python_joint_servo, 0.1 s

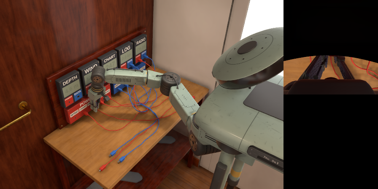R joints 38 95 -87 75 86 -84 37, 892 1 864, 23 0 -97, 1 -100 0, 14. Torso joints 620. Base. Camera -35 736 1832, 50 -62 -61, -78 -63 0
arm.servo_j([0.660, 1.665, -1.522, 1.314, 1.508, -1.458, 0.647])
arm.gripper.move(0.014)
torso.move(0.620)
base.move(0.000, 0.000, 0.000)

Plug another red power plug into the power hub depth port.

arm.servo_j([0.643, 1.662, -1.521, 1.282, 1.500, -1.448, 0.632])
arm.gripper.move(0.000)
